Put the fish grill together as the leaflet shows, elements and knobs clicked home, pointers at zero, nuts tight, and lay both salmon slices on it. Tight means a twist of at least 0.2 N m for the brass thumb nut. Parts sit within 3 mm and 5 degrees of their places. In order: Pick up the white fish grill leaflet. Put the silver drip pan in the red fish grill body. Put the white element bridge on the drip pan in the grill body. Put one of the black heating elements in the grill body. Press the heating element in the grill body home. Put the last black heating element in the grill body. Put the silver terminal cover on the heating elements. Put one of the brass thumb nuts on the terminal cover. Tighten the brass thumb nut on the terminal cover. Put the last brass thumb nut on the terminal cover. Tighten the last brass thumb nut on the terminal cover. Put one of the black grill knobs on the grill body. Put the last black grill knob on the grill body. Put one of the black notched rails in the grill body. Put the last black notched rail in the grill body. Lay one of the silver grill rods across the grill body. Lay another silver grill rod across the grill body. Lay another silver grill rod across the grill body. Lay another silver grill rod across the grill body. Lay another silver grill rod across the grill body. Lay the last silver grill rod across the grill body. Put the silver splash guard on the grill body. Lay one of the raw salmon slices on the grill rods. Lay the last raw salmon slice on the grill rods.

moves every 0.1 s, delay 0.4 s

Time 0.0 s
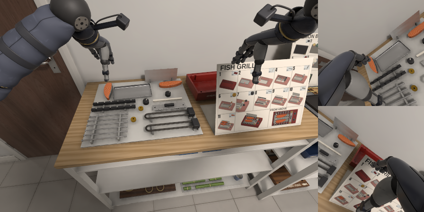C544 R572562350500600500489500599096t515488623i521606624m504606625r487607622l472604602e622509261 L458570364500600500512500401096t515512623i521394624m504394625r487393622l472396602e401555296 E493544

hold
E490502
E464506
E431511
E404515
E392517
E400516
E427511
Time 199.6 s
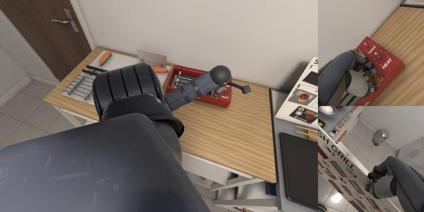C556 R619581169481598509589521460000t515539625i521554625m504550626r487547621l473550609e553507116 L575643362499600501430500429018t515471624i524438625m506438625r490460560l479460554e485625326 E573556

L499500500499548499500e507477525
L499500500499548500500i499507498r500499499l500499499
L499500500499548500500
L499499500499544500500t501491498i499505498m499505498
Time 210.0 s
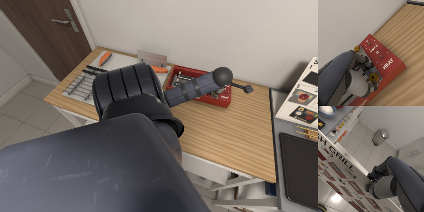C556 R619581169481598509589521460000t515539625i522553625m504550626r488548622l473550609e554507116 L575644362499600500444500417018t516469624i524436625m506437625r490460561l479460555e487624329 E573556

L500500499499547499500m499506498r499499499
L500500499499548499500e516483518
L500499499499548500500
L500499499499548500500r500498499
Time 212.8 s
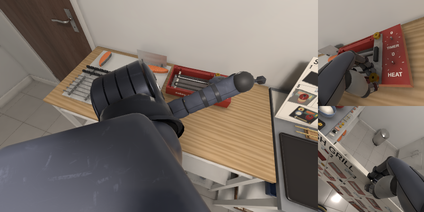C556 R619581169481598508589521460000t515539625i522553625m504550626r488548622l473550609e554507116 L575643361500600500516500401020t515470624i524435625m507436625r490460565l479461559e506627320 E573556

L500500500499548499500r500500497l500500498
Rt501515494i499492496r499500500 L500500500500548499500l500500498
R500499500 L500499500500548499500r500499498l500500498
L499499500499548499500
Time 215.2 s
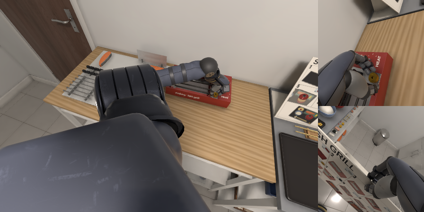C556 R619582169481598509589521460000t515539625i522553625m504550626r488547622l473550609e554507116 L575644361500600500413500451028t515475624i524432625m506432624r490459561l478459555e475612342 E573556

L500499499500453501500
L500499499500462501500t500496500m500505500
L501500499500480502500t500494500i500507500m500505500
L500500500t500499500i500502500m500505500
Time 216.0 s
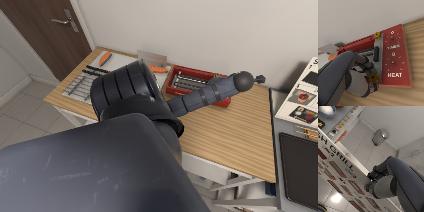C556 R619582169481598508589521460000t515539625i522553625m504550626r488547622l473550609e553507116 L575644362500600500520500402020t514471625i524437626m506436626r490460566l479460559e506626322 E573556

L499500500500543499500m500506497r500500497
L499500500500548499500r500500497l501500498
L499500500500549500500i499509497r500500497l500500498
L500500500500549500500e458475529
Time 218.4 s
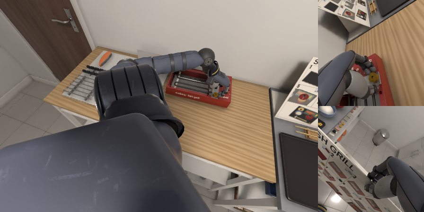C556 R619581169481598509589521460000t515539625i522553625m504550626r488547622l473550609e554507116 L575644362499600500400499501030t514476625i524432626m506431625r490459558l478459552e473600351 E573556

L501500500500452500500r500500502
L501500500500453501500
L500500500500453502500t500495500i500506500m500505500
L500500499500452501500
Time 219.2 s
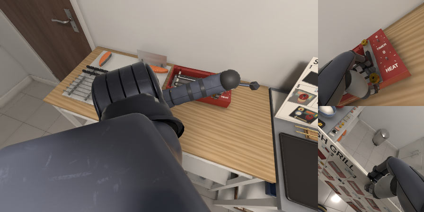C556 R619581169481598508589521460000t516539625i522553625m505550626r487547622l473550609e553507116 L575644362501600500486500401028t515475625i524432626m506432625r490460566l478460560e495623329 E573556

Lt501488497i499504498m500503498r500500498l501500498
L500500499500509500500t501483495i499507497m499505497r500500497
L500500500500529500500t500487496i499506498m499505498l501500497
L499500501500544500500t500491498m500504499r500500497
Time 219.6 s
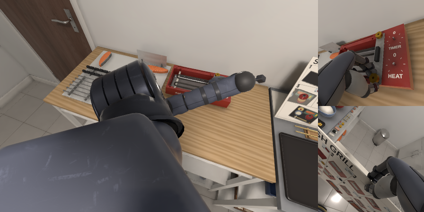C556 R619582169481598508589521460000t516539625i522553625m505550626r487547622l473550609e553507116 L575644362500600500522500402021t515473625i524437626m507437626r490460566l478460560e506624325 E573556

L499500501500548500500t500491498m500504498r500500497l501500498e452486525
L499500501499549499500t500489497m500505498r500500497l500500498
L499500500499549499500t500487496i499507498r500500497l500500498
L499500500500549500500t500486496m500505498l500500498
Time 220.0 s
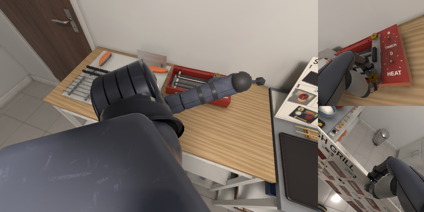C556 R619582169481598509589521460000t516539625i522553625m505550626r487547622l473550609e553507116 L575644362500600500502500400018t515470624i524438625m506437625r490460564l479460557e500624328 E573556

L500500500500549500500r500499497l500499498
L499500500499549499500m500506498l500499498
L499500500499548499500l500499498
L500500501499547499500e503473521
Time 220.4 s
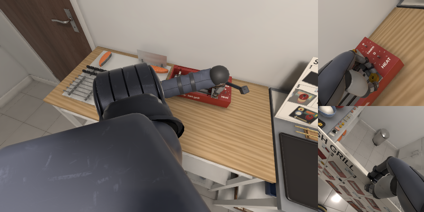C556 R619582169481598509589521460000t516539625i522553625m505550626r487547622l473550609e554507116 L575644362500600500434500425018t515470624i524437625m506437625r490460560l479460555e481616338 E573556

L500500501499546500500m500507497r500499499l500499499
L500500500499546500500
L500500500499548499500
L500499500499542499500t501491498i499504499m500504499
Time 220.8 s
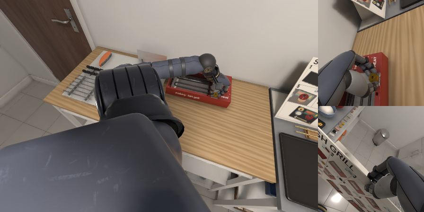C556 R619581169481598509589521460000t516539625i522553625m505550626r487547622l473550609e554507116 L575644361499600501401499490018t514470624i524438625m506436625r490459557l478459552e472600351 E573556

L500499500500519499500t500498500i500501500m500501500
L500500500500493500500t500501500i500499500m500499500
L499500500500471501500t500501500i500497500m500497500e477500497
L499500500500458500500t500503500i500496500m500496500
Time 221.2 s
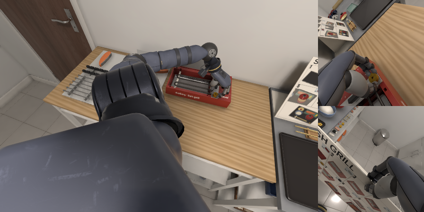C556 R619581169481598508589521460000t516539625i522553625m505550626r487547622l473550609e553507116 L575644362500600500418500557018t514470624i524438625m506437625r490459557l478458551e482596356 E573556

Rt500516494r501498498 L499500500501454500500i500496500m500496500e470499495
L500500500500455500500e480516485
L501500500500454499500i500498500m500499500r500500501l500501501e490529477
L501500500501453500500i500498500r500502503l500502504
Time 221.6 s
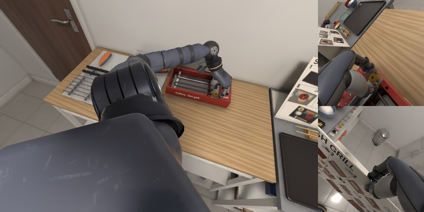C556 R619581169481598508589521460000t516539625i522553625m505550626r487547622l473550609e553507116 L575644362499600500417500555022t514472624i524437625m506435625r490459557l478458551e481596356 E573556

Rr500499500 L501499500501453500500t501501500r500501506l500501503
L500499500500452500500l501502503
L500500500500452500500m500499500r500500503l501501504
L500500500501452501500r500500502l501501504
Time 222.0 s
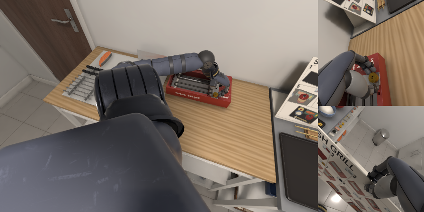C556 R619581169481598508589521460000t516539625i522553625m505550626r488547621l473550609e554507116 L575644361500600499401500489028t514475624i524433625m506431625r490459557l478459551e472602350 E573556

L501500500500453501500r500500502l500499503
L501500499500453501500t500494500i499505500m500505500r500500503l500500502
L500500499500452502500m500505500
L500500499500457502500i500505500m500505500
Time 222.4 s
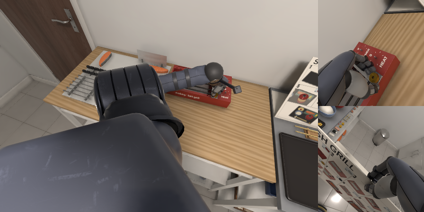C556 R619581169481598508589521460000t516539625i522553625m505550626r488547622l473550609e554507116 L575644362501600499433500426029t515475625i524431625m506431625r490460562l479461556e479616339 E573556

L501500499500475501500t501500500i500505500m500505500
L500500500500492501500i500501500m500505500
Lt501495499i500502499m500502499
L500500499t501488497i499503499m500503498r500499498l500499498
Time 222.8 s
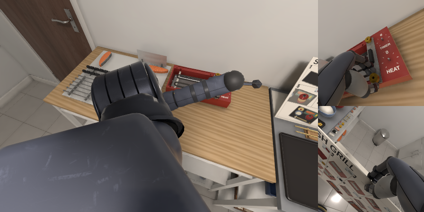C556 R619581169481598508589521460000t516539625i522553625m505550626r488547622l473550609e553507116 L575644362501600500499500400023t515473625i524435625m506434625r490460566l478461559e499624327 E573556

L500500499500505501500t501483495i499506498m500504497r500500497l501500497
L500500500500523500500m499506497l501499497
L500500501500540500500t500486496i499508498r500500497l501499497
L499500501500547500500i499507498m500507497r500500497e453488525
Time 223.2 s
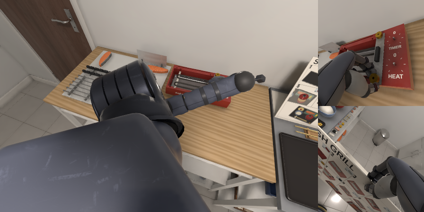C556 R619581169481598508589521460000t516539625i522553625m505550626r488547622l473550609e553507116 L575644362500600500522500402021t515472625i524437625m506437626r490460566l479461560e506625324 E573556

L499500501500549499500m500507498r500500497l500500498
L499500500499549499500r500500497l500500498
L500500500499549500500
L500500500500549500500r500499497l500499498
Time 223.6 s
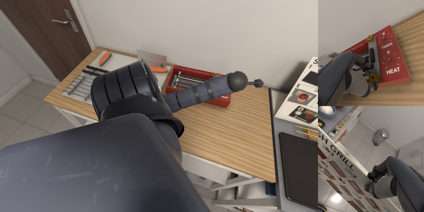C556 R619582169481598509589521460000t516539625i522553625m505550626r488547622l473550609e553507116 L575644362499600500489500401018t515469624i524437625m506436625r490460563l479460556e496624328 E573556

L499500500500549499500
L499500500499548499500
L500500500499547500500r499499499l500499499e500469523
L500500500499546500500
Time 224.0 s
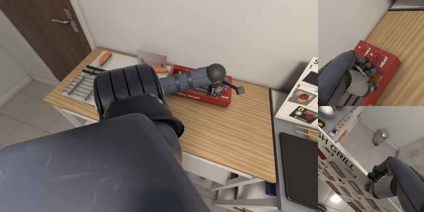C556 R619581169481598509589521460000t516539625i522553625m505550626r488547622l473550609e553507116 L575644362499600500424499435017t515469624i524438625m506437625r491460559l479460553e478614340 E573556

L500500500499546499500
L500500500499548499500t500486496r500498499e530500506
L500499500499546500500t500489497i499505499m500506498r500499499
L500499500500526500500t500496499i500502499m500502499
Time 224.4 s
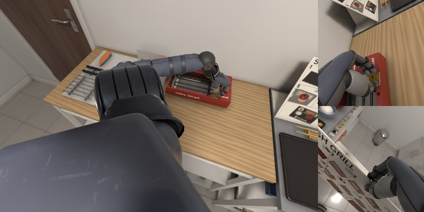C556 R619581169481598508589521460000t516539625i522553625m505550626r488547622l473550609e554507116 L575644361499600501400499502017t515469624i524438625m506437625r490459557l479459552e473599352 E573556

L500500500500501499500t500501500i500499500m500499500r500501501
L499500500500477500500t500501500i500498500m500497500
L499500500500461500500t500502500i500496500m500496500
L499500500500455500500t500503500i500496500m500496500
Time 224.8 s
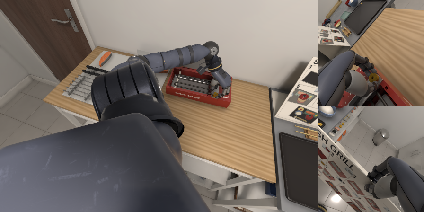C556 R619582169481598508589521460000t516539625i522553625m505550626r488547622l473550609e554507116 L575644362500600500425500566018t515470624i524438625m506437625r490457556l478458551e485597356 E573556

L500500500500454500500t500503500i500497500e476502493
L501499499500455500500t500503500i500497500r500501502l500501501
L501500499500455500500r500503503l500502505e494524483
L500500500501454500500r500501506l500501503
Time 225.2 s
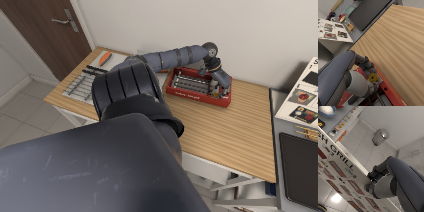C556 R619581169481598509589521460000t516539625i522553625m505550626r488547622l473550609e554507116 L575644362500600500407500537024t515472624i524435625m506433625r490458557l478458551e476595355 E573556

L500500500501453500500m501499500r500500504l501502503
L500499501501453500500r500500503l501502503
L500500501500452501500r500500502
L500500500500452501500r500500502l500500502
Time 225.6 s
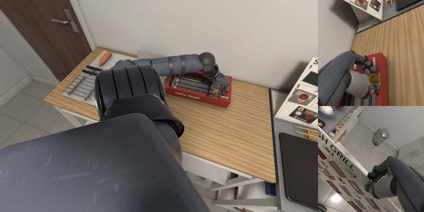C556 R619582169481598508589521460000t516539625i522553625m505550626r488547622l473550609e554507116 L575644361500600499403500478029t515475624i524431625m506431625r490460559l478459553e472601351 E573556

L501500499500452501500t500498500i500501500m500502500r500499503l500499502
L500500499500452501500t500495500i500504500m500505500
L500500499500453502500t500495500r500500501
L500500499500467502500t500495500i500504500m500505500
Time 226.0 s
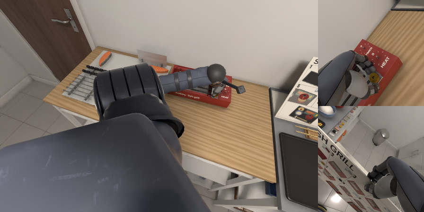C556 R619581169481598508589521460000t516539625i522553625m505550626r488547622l473550609e554507116 L575644362501600499441500419030t515476624i524431625m507430625r490460563l479462557e481615340 E573556

Lt501500500i500504500m500505500
L500501499500497501500i500504500m500505500
Lt501497499i499500500m500501499
L500500499500501500500t501491498i499502499m500503498r500500499l500500499
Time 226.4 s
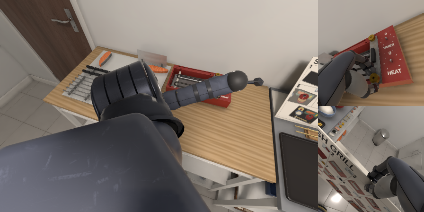C556 R619581169481598508589521460000t516539625i522553625m505550626r488547622l473550609e553507116 L575643362501600500516500401023t515472625i524434625m507435625r490460566l479461559e504624327 E573556

L500500499500517501500t501484496i499506498m499506497r500500497l500500497
L500500500500538501500t502478493i498511497m499511496l501500497e462492519
L499500501499550500500i498511496m499511495r500500497
L499500501499553499500t502479492m500511495r500500497l501499498
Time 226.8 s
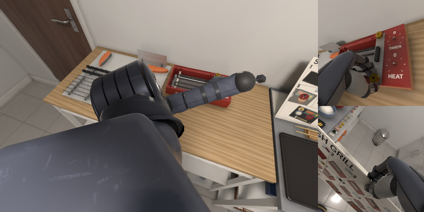C556 R619581169481598508589521460000t516539625i522553625m505550626r488547622l473550609e554507116 L575644362500600500522500402021t515472625i524437625m507437626r490460566l479461559e505624326 E573556

L500500500499553499500l500500498
L500500500500553499500t500479493r500500497l500500498e458466531
L500500500500552499500r500500497l500500498
L500500499499551500500
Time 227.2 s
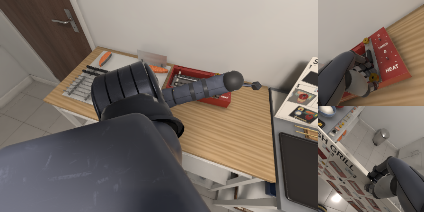C556 R619582169481598509589521460000t516539625i522553625m505550626r488547622l473550609e554507116 L575644362499600500464500407017t516469624i523437625m505438625r490460562l479461556e486618336 E573556

L500500500499549500500t500479493r500499498l500499498
L500500500499546499500
L500500500499544499500
L500500500499545499500m500511496r499499499l500499499
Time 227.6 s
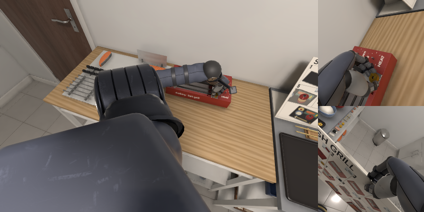C556 R619581169481598509589521460000t516539625i522553625m505550626r488547622l473550609e554507116 L575644362499600501408500461017t515469624i524437625m506438625r490460559l479460553e472602350 E573556

L500499500500543499500t501483495i499508498m500509497
L500499500500524499500t500493498i500503499m500503499r500500499
L500500500500500500500t500501500i500499500m500499500r501501501l500501501
L499500499500477501500t500502500i500498500m500497500
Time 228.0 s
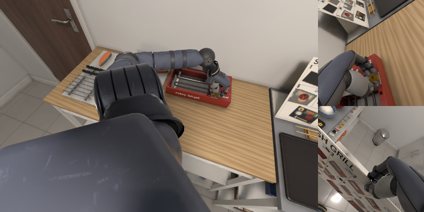C556 R619581169481598509589521460000t516539625i522553625m505550626r488547622l473550609e554507116 L575644362500600500402499521017t515469624i523438624m506438625r491459558l479459552e474593356 E573556

L500500499500460500500t500502500i499497500m500496500e477511489
Rt500517493i498493497m500493496 L500500499500453499500t500503500i500496500m500496500e482538471
L499500500500451500500i500498500e491545465
L500500501501450501500t500503500m500498500
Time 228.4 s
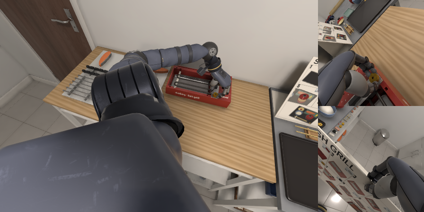C556 R619581169481598508589521460000t516539625i522553625m505550626r488547622l473550609e553507116 L575644361500600500416500554019t515471624i524437625m506437625r490459557l478459551e480593357 E573556

L501500501501449500500i500499500r500501502l500500502e512535470
L501499501501448500500t501501500m500499500r499499505l501502503
L500499500501448500500i500498501r499499505l501501505
L500499500501449501500r500500503l500500503
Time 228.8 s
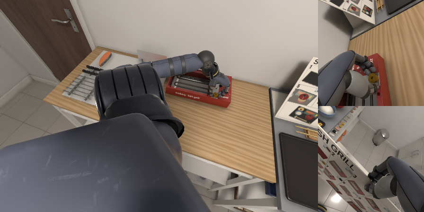C556 R619581169481598508589521460000t516539624i521554625m505550626r488547622l473550609e554507116 L575644361500600499400500490026t514474624i524433625m506433625r491460558l478460552e473605348 E573556

L500500500500449501500t500498500i500500501m501501500r500501504l500500504
L501500500500448501500t500495500i500506500m501505500
L501500500501449501500
L500499499501464501500t500496500i500507499m500505500
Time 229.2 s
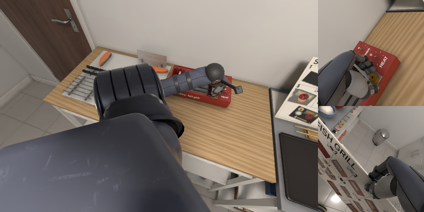C556 R619581169481598508589521460000t516540624i520555625m505550626r488546621l473550609e554507116 L575644362501600499436500423029t515476624i524432625m506431625r490459562l479461556e482619335 E573556

L500499499500485501500t500501500i500506500m500505500
Rt499515495i500491497m499494497r500499499 Lt500499499i500502499m499502499
L499500499500500501500t501489497i499505498m499505497r500499498l500500499
Lt502480494i498508497m499508496r500500497l501500497
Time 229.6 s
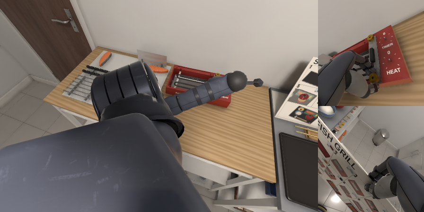C556 R619582169481598508589521460000t516540624i520555625m505550626r488546621l473550609e553507116 L575644362501600500515500401021t515472624i524436626m507435625r490460566l479461559e506626321 E573556

L500499499t502479494i498510497m500508497r500500497
L500499500500513500500i498511497m500509497r500500497l501499497
L499499501500530500500t502481494i498512496m500509496r500500497l501500497e469497516
L499499501500539500500r500500497l500500498
